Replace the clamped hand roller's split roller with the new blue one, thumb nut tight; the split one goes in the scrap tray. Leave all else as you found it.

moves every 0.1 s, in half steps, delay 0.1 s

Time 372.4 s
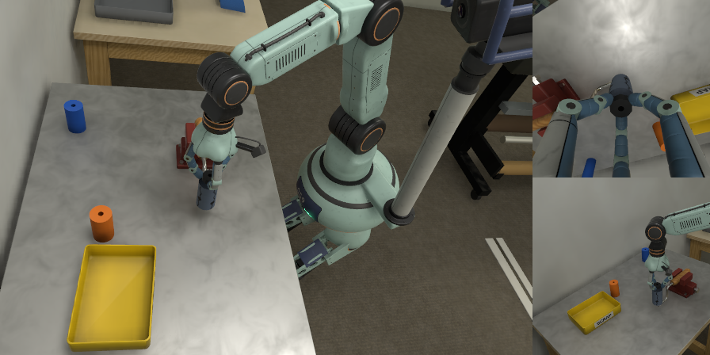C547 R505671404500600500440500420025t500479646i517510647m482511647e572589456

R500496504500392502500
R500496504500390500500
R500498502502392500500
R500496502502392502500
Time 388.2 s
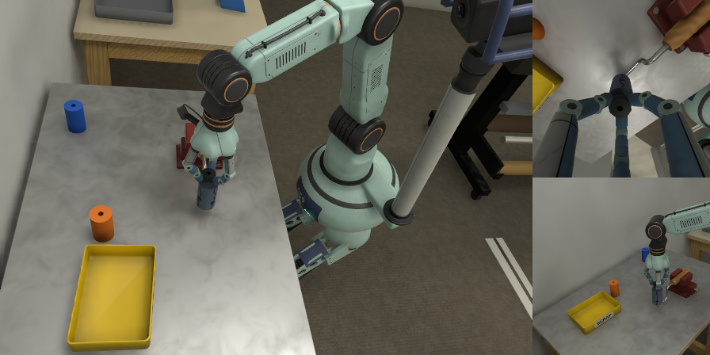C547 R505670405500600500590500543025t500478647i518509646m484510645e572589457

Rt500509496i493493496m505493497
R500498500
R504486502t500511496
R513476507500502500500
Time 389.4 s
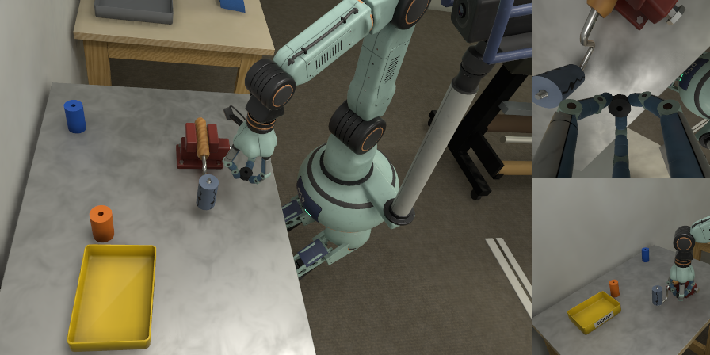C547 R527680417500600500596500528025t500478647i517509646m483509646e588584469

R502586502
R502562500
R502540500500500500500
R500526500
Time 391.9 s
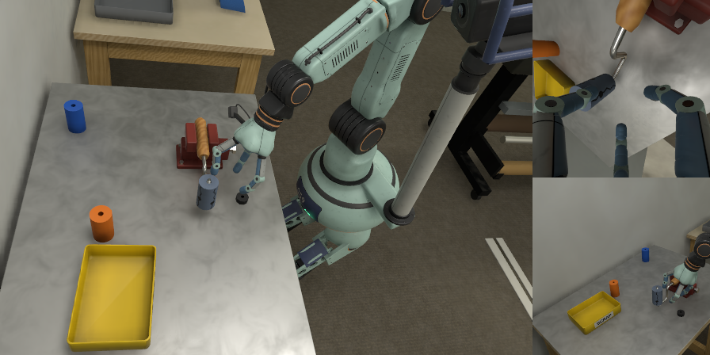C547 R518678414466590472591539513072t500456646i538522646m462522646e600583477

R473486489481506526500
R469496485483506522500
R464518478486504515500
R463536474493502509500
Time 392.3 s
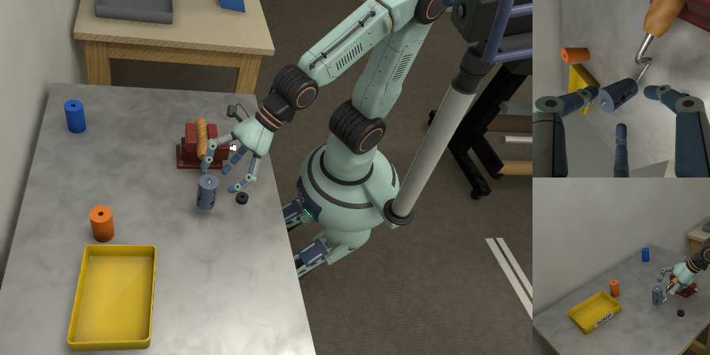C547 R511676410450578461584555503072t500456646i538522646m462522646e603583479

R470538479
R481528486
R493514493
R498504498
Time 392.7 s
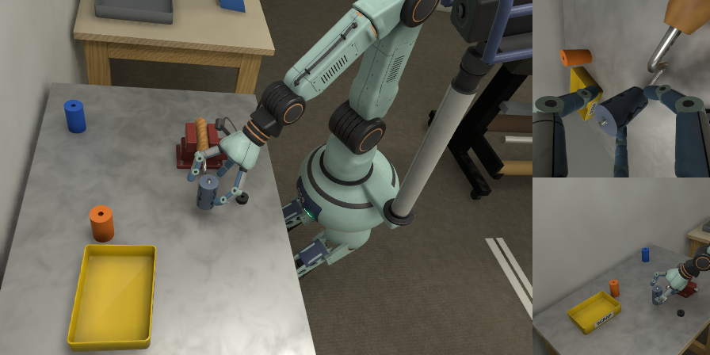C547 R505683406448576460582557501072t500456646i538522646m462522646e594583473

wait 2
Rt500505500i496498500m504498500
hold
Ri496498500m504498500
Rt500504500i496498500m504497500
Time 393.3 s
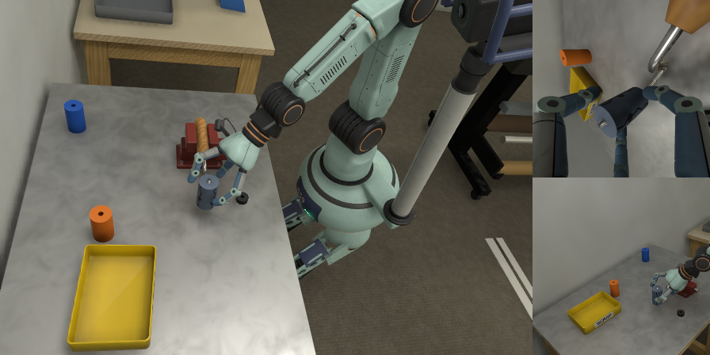C547 R505683406448576460582557501066t500459646i536521646m464521646e593583472

Rt500504500i496498500m504497500
Rt500504500i496498500m504497500
Rt500504500i496498500m504498500
Rt500504500i496498500m504498500
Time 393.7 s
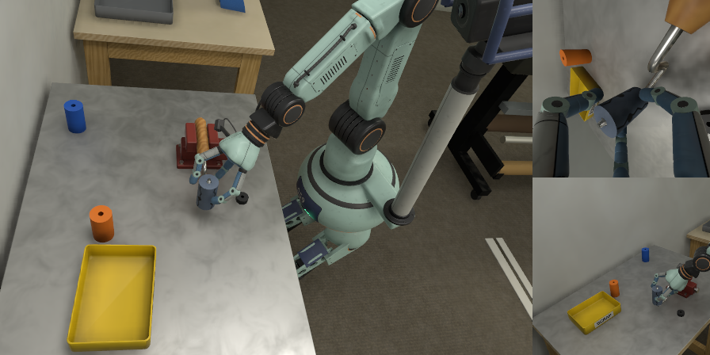C547 R505683406448576460582557501057t500464646i532518646m469518646e593583472

Rt500504500i496498500m504498500
Rt500504500i496498500m500501500
Rt500504500i496498500m500501500
Rt500504500i496497500
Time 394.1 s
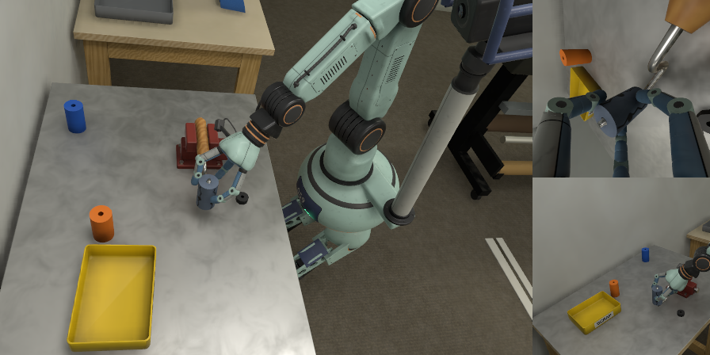C547 R505683406448576460582557501048t500469646i527516646m471517647e593583472

Rt500504500i496497500
Rt500499500i496497500
Rt500501500i500499500m501499500
Rt500505498i494497497m508495497
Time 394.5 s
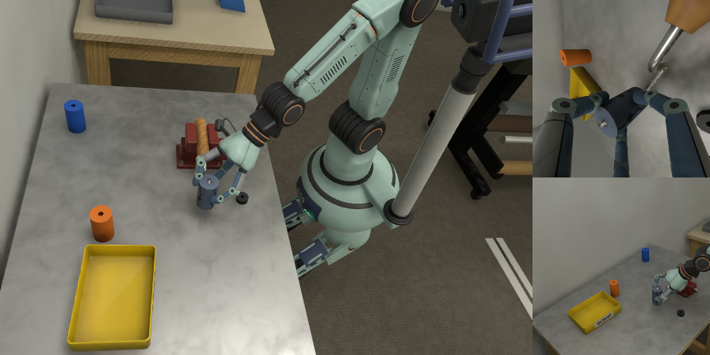C547 R505683406448576460582557501044t500472647i524514647m470518647e593583472

Rt500511496i488493494m514492495
Rt500513495i484491492m518490493
R500492500i484491493
R500478500t500511496
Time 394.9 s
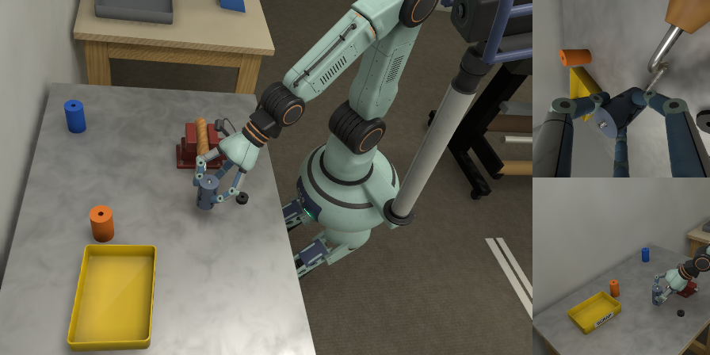C547 R505683406448576460582557501041t500474646i523513646m471516646e593583472

R500454500
R502430500i483491493
R502418500
R500410500498500502500
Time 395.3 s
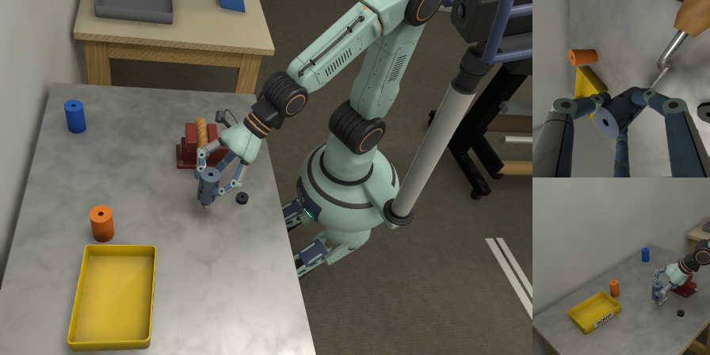C547 R505675406449576461582557502040t500475645i523512646m472518646e598583476

R490418483496498500500t500509497i483493493m516487494
R473436455498496498500
R455462429500494496500i483496493m515486493
R447488416501492494500
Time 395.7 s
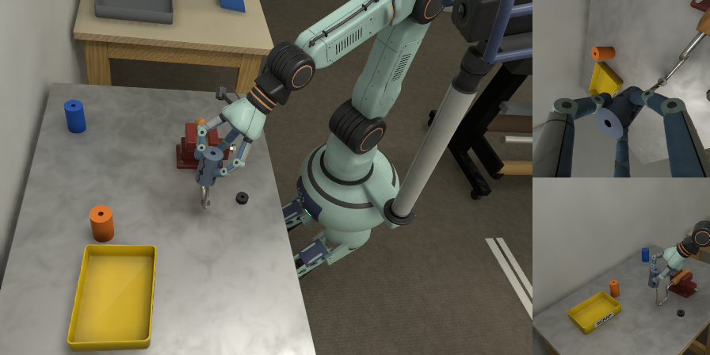C547 R503657402450576459583556502038t500476645i521510646m472518646e600583478

R445506412501492494500
R445518412500490496500i485497494m516489494
R447522414502490498500
R447524412502492498500
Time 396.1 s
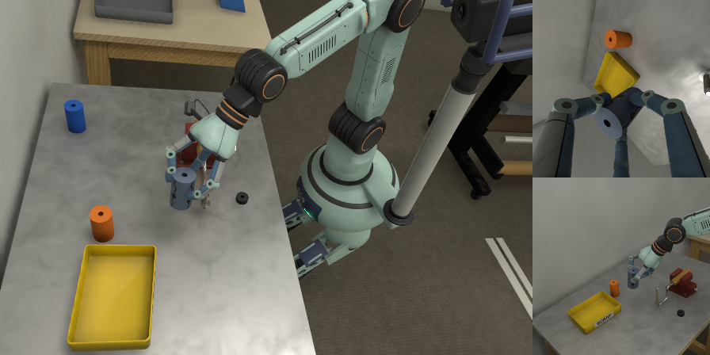C547 R491657383456579458585552508038t500476645i520511646m471517646e582585464

R447526412502492496500
R445528412502492496500
R447528416502492498500
R449532418504492498500
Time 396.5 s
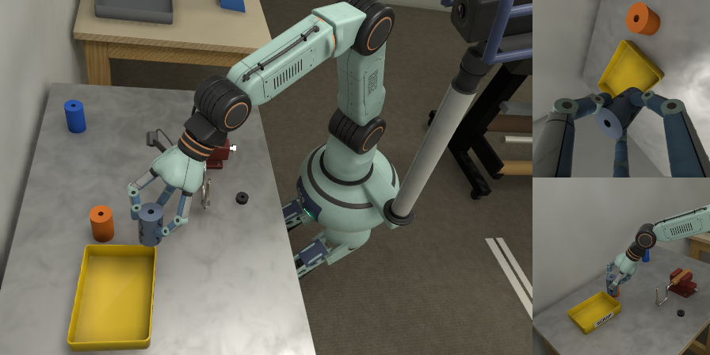C547 R479663364461582458586549515038t500476645i520512646m471517647e566593448

R454538425504492498500
R459546433502494500500i486497494m518490493
R471546451500496500500
R485538474
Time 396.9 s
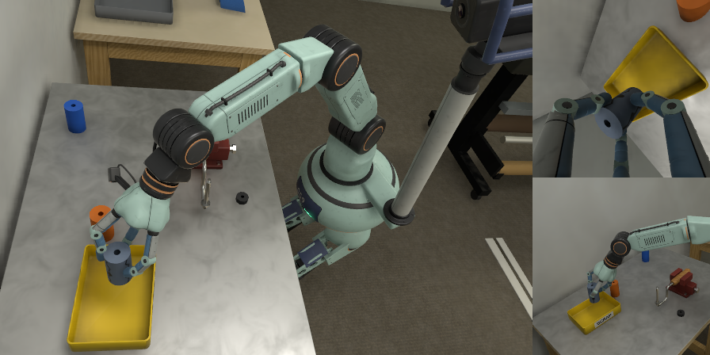C547 R469671347465584459586547522038t500476645i520512646m471517647e552607433

R495524493
hold
hold
R500500500t500508497i485498494
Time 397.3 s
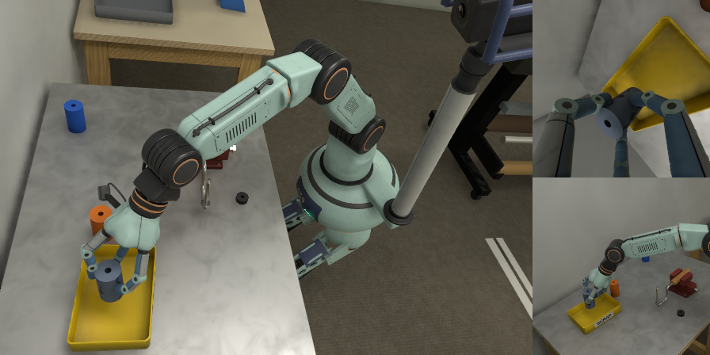C547 R467677344465584459586547523038t500476645i520512646m471517647e550611430

hold
R500508500
R500520502500498502500
R498540504
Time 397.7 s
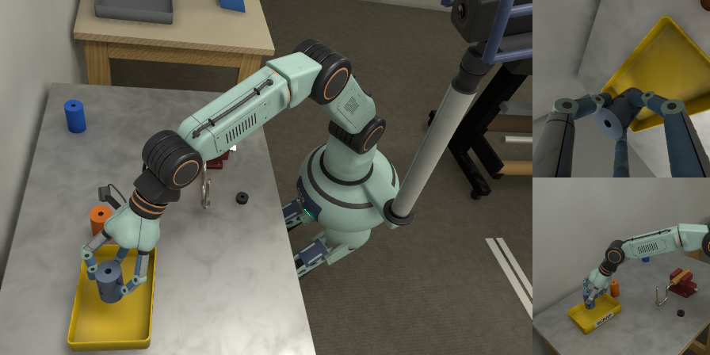C547 R467679343465584458585547523038t500476645i520512646m471517647e550611430

R496560504502500500500
R496564504502500500500
R498546502
R500524502
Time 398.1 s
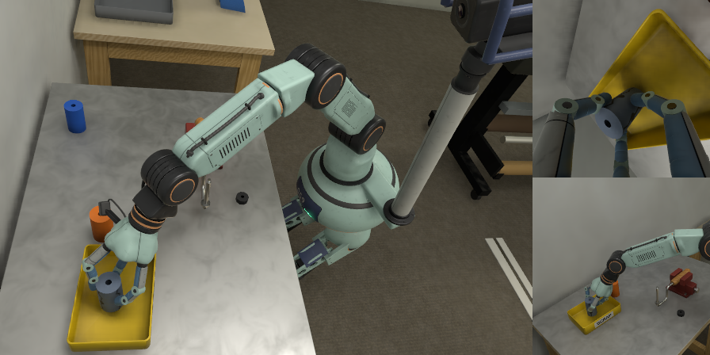C547 R466691344465584459585547524038t500476645i520512646m471517647e548614429

hold
hold
Rt500507497m520491492
hold
R500506500t500504499i493499498m510495497
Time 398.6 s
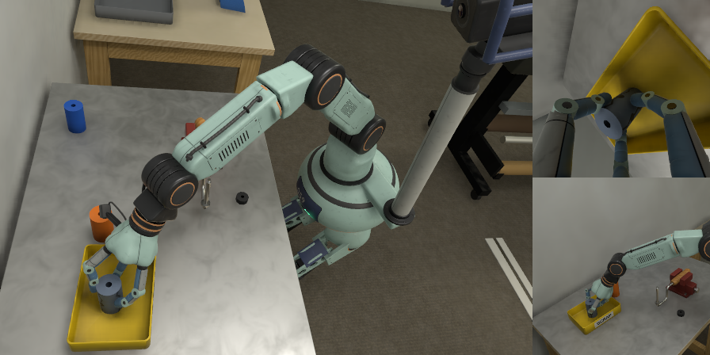C547 R466692344464584459585548524038t500476645i519512645m470517647e547614429

R500504500500502498500t500500501i499500500m500499500
R500504500500504498500t500498500i502501500m498501500
Rt500496500i504502500m497502500
Rt500487500i513508501m493505500
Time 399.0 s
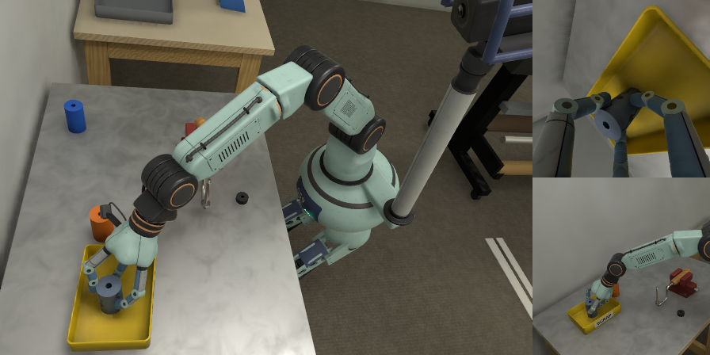C547 R466692344464584459585547522041t500474646i520512645m467518647e547614428

R500498500t500478501i522512501m482511499
R502490502t500481501m487508500
R506478505m495503499
R509458509500498500500m502499500
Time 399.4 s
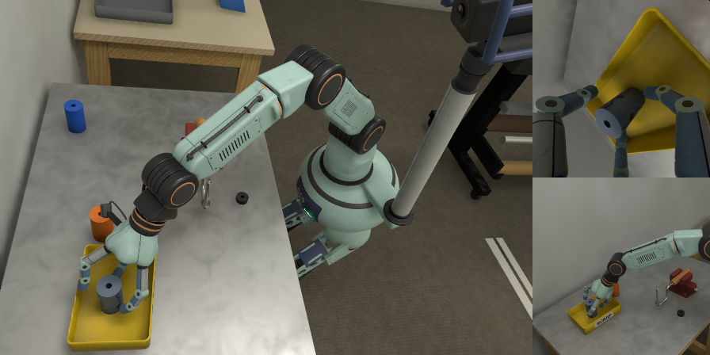C547 R466691345464584459586547522081t500453647i540523646m454526647e548614429

R512434515t500498500
R506428533502502500500
R492438555502508498500m501500500
R476460576503514494500
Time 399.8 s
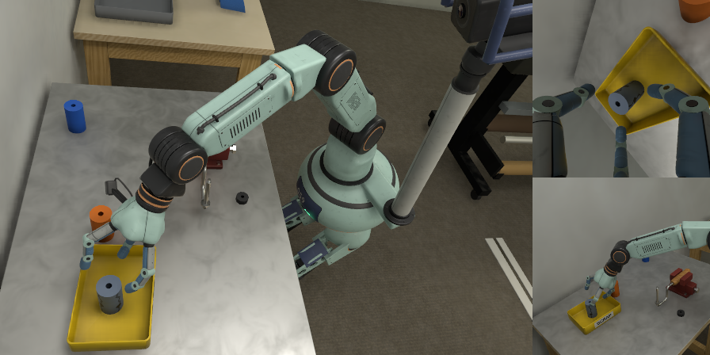C547 R468678350464584460586547522083t500451647i542525646m456525647e551608433

R464480589505520492500
R458492594505524492500
R456496594505524494500
R456500594505524494500
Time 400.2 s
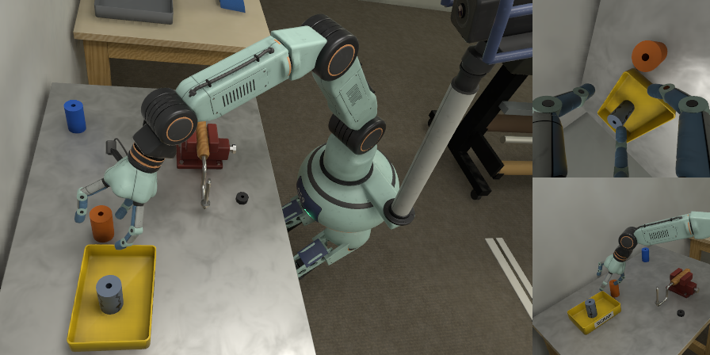C547 R460674370463587468590542509083t500451647i542525646m457525647e552604441

R455500596505524494500
R456498594505524494500
R456498594505524494500
R456500594505524494500
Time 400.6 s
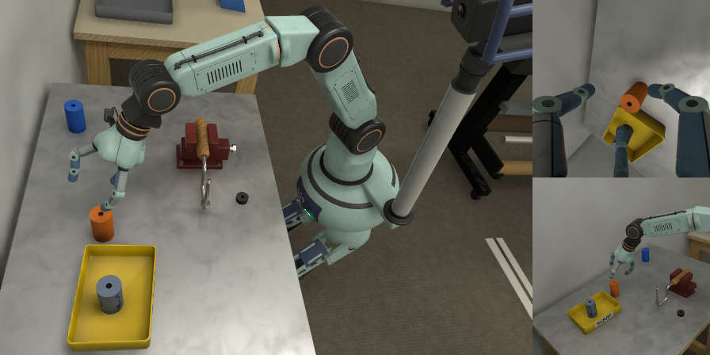C547 R450673391462589477592538493083t500451647i542525646m457525647e550603446

R456500592504524496500
R456500594504524498500
R458498594504524498500
R458498594502524496500
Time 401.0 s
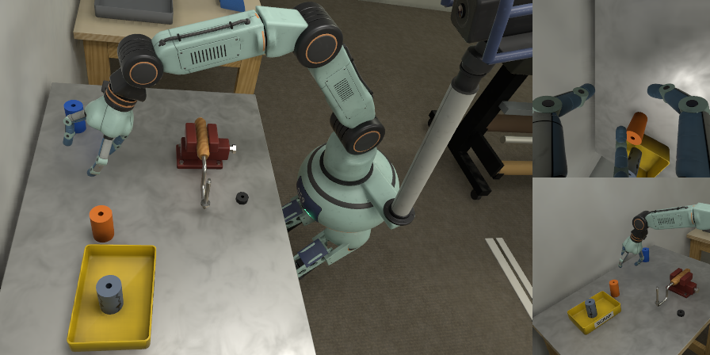C547 R440673412461591486591536477083t500451647i542525646m457525647e546604451

R456500594502524496500
R456500594502524498500
R456500594502524500500
R456502594502524500500
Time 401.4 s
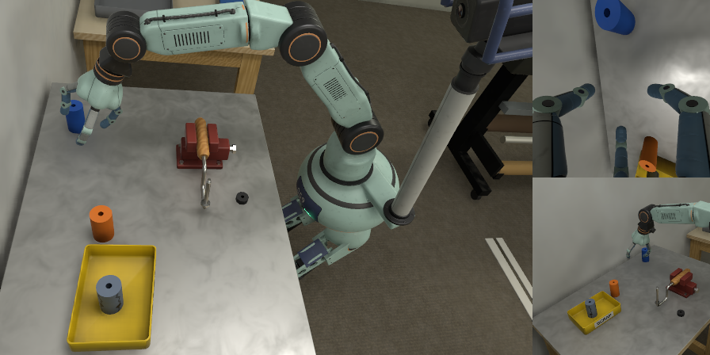C547 R431673434461592494586534462083t500451647i542525646m457525647e540607456

R458506592502522500500
R461512584500522500500
R463520578500520502500
R471528561502514502500
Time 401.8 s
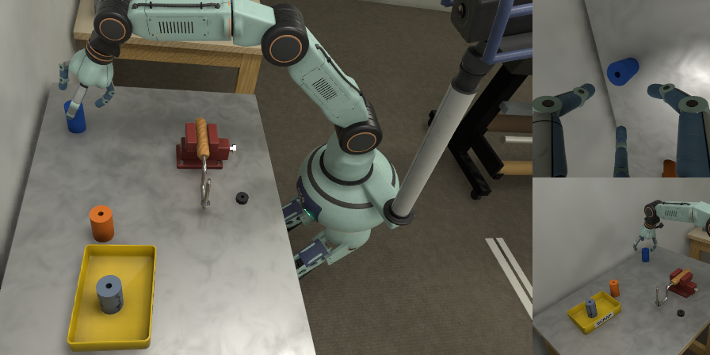C547 R421675453461592501578534447083t500451647i542525646m457525647e533613461

R484530533500508500500
R493522511500504500500
hold
hold
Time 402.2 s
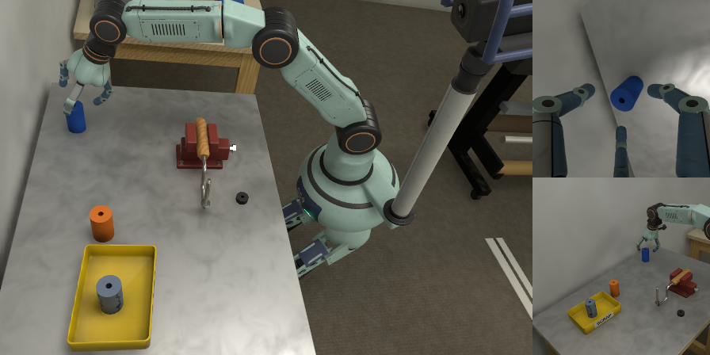C547 R418680460461592504575534443083t500451647i542525646m457525647e529617464

hold
hold
R502512498t500505500i496497500m504498500
R504526496
R498542496t500505500i496497500m504498500
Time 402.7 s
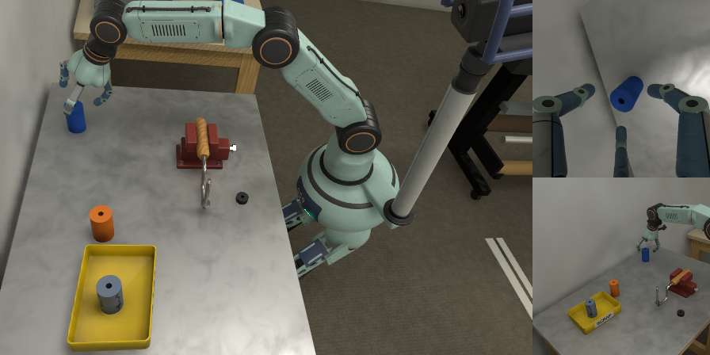C547 R418681460461592504575534443082t500451647i542524646m457525647e529617464

R490550499t500505500i496498500m504497500
R486546500t500505500i496498500m504497500
R488532501t500505500i496498500m504497500
R494516499t500505500i496498500m504498500
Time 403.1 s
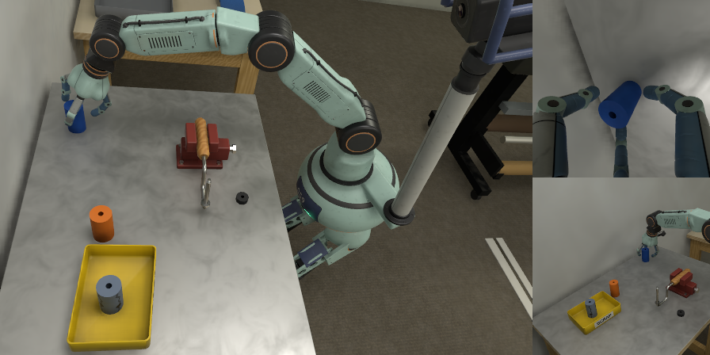C547 R417691460461592504575534443069t500458647i537521646m462522647e527620464

Rt500506500i496498500m505498500
Rt500506500i496498500m505498500
Rt500506500i496498500m504498500
Rt500506500i496498500m504497500
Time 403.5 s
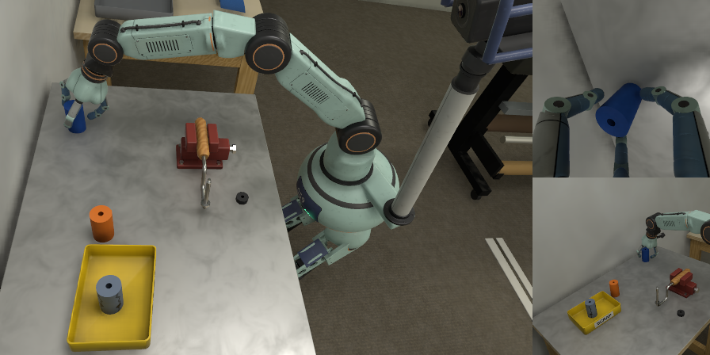C547 R416693460461592504575534443058t500465647i533519646m467519647e526621464

Rt500506500i496498500m504497500
Rt500506500i496498500m504497500
Rt500506500i496498500m504498500
Rt500503500i496498500m505498500
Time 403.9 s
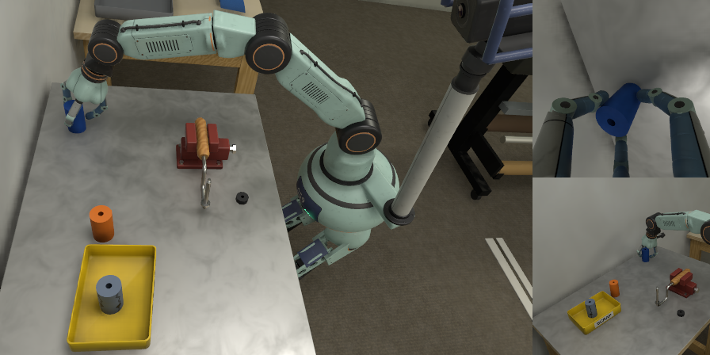C547 R416693460461592504575534443046t500472647i528516646m472516647e526621464

Rt500500499i496498500m504498500
Ri496498500m501500500
Rt500507498i495497498m506497498
Rt500513496i490494496m511494495
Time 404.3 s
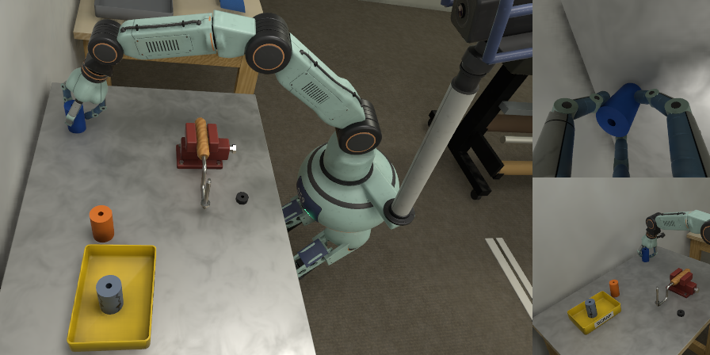C547 R416693460461592504575534443041t500473647i525515647m474515647e526621464

Ri489494495m512493495
hold
R500498500
R500486500m512492495
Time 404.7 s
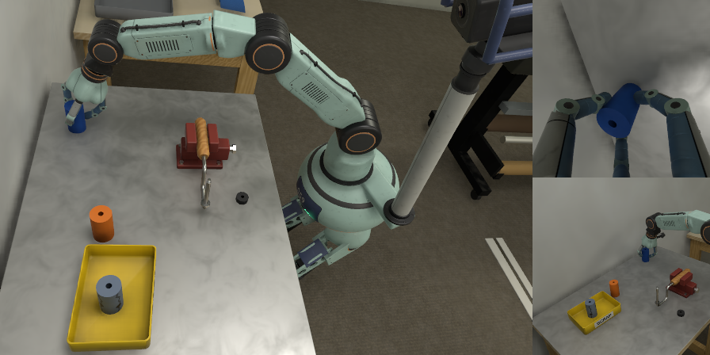C547 R416693460461592504575534443038t500476646i524514646m475515646e526621464

R504468498
R517446490500498500500i489493496m512491495
R534430480500494500500t500511496i488493495m513491494
R554430468500490498500t500512495i486492494m515490493
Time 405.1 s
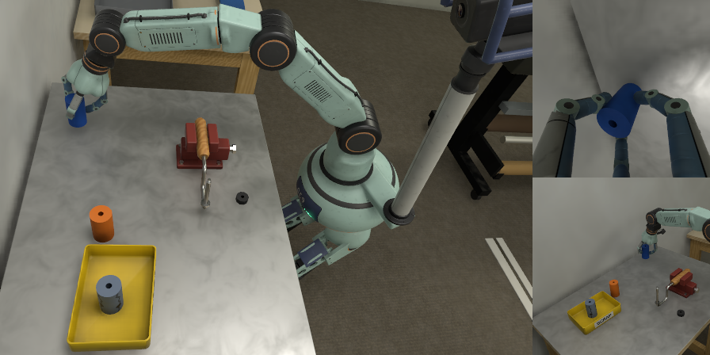C547 R418684458461592503576534444038t500476646i524514646m475515646e528618463

R569438457500488496500t500513495i485491494m516489493
R575444454502488496500
R578444452502486496500
R578446452500486496500
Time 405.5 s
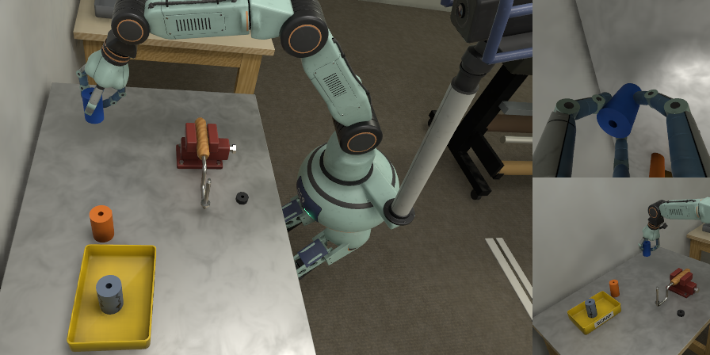C547 R434671449462592501581534452038t500476646i524514646m475514646e541605461

R580448452500486496500
R582454453500486496500
R584460451500486496500
R586468447500484496500
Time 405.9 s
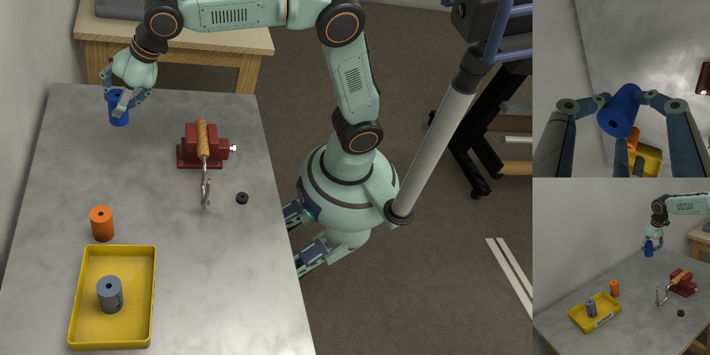C547 R452660438464593497586532461037t500476646i524514646m475514646e556595460

R586476445499484494500
R588486445499484494500
R588492445500484496500
R588496445500484498500
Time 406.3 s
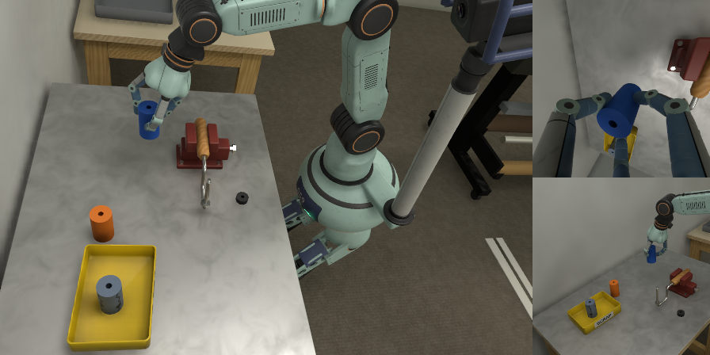C547 R471656426467594493591530472037t500476646i524514646m475514646e571589461

R588500445498484496500
R591500443498484496500
R588500445500484496500
R586502447500484498500
